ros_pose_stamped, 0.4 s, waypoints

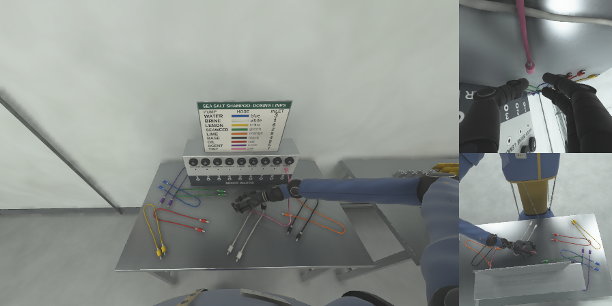R 602 -55 904, 14 78 -61, -89 37 26, 25, tips 0 -25 177, 15 23 178, -15 23 178. Base. Camera 139 -9 1748, 73 -1 -68, -1 -100 0
pose: {position: {x: 0.6024, y: -0.0549, z: 0.9036}, orientation: {x: -0.451, y: 0.776, z: 0.335, w: 0.286}}
gripper: {position: 0.0251}
thumb: {thumb_x: 0.0000, thumb_y: -0.0246, thumb_z: 0.1768}
index: {index_x: 0.0152, index_y: 0.0227, index_z: 0.1779}
middle: {middle_x: -0.0152, middle_y: 0.0233, middle_z: 0.1781}
base: {forward: 0.0000, left: 0.0000, turn_left: 0.000}

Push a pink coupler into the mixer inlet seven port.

pose: {position: {x: 0.6043, y: -0.0562, z: 0.8804}, orientation: {x: -0.455, y: 0.776, z: 0.331, w: 0.284}}
gripper: {position: 0.0259}
thumb: {thumb_x: 0.0000, thumb_y: -0.0241, thumb_z: 0.1760}
index: {index_x: 0.0152, index_y: 0.0233, index_z: 0.1778}
middle: {middle_x: -0.0152, middle_y: 0.0231, middle_z: 0.1779}
base: {forward: -0.0004, left: 0.0000, turn_left: 0.000}
